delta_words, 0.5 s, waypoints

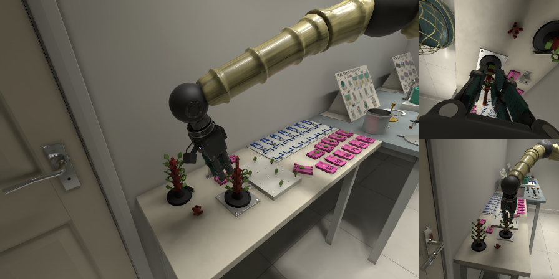R 12 342 467, 28 94 20, -57 0 82, 20. Camera 506, -3 46 89, 100 7 0

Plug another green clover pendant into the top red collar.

R right 1 down 2 away 1 tipaway 0 close 20
